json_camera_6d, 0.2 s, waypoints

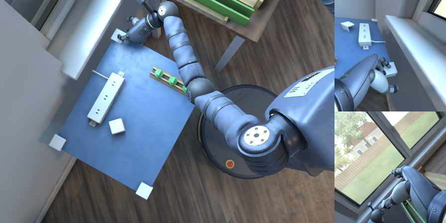R 252 -475 937, -98 18 8, -19 -98 -3, 96, tips 15 -12 123, 21 106 124, 4 106 125, -13 107 122, -28 104 102. L -170 -331 1221, -58 -34 74, 49 -87 -2, 38, tips 15 -10 124, 16 -83 125, 6 -43 74, -10 -40 66, -21 -40 59. Base. Camera 1210, 1 -10 -99
{"right": {"position": [0.252, -0.475, 0.937], "rotation": [-0.070, 0.042, -0.997, -0.187, -0.982, -0.029], "gripper": 0.096, "thumb": [0.015, -0.012, 0.123], "index": [0.021, 0.106, 0.124], "middle": [0.004, 0.106, 0.125], "ring": [-0.013, 0.107, 0.122], "little": [-0.028, 0.104, 0.102]}, "left": {"position": [-0.170, -0.331, 1.221], "rotation": [-0.657, -0.347, -0.669, 0.485, -0.874, -0.024], "gripper": 0.038, "thumb": [0.015, -0.010, 0.124], "index": [0.016, -0.083, 0.125], "middle": [0.006, -0.043, 0.074], "ring": [-0.010, -0.040, 0.066], "little": [-0.021, -0.040, 0.059]}, "base": [0.000, 0.000, 0.000]}

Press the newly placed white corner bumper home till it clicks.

{"right": {"position": [0.251, -0.476, 0.937], "rotation": [-0.071, 0.041, -0.997, -0.187, -0.982, -0.027], "gripper": 0.096, "thumb": [0.015, -0.012, 0.123], "index": [0.021, 0.106, 0.124], "middle": [0.004, 0.106, 0.125], "ring": [-0.013, 0.107, 0.122], "little": [-0.028, 0.104, 0.102]}, "left": {"position": [-0.169, -0.328, 1.239], "rotation": [-0.662, -0.348, -0.663, 0.486, -0.873, -0.027], "gripper": 0.039, "thumb": [0.015, -0.010, 0.124], "index": [0.015, -0.083, 0.125], "middle": [0.006, -0.043, 0.073], "ring": [-0.010, -0.040, 0.066], "little": [-0.021, -0.040, 0.059]}, "base": [0.000, 0.000, 0.000]}
